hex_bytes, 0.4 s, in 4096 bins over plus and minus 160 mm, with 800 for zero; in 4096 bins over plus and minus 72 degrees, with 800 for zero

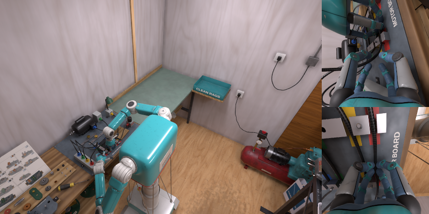R -384 1349 987, -2 100 -3, 13 -2 -99, 8, tips 0 -11 123, 12 0 122, 0 11 123, -12 0 122. L -439 1320 896, -19 44 88, 88 48 -5, 28, tips 0 20 123, 20 0 123, 0 -21 124, -20 0 123. Base. Camera 2226, 2 65 76, 100 -4 0

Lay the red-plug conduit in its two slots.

800800800800800800F558007F380D80D80080D80080D80D7F380080D7BF81E6BF800800800C728008008008008008008007F77FB800800800800800800
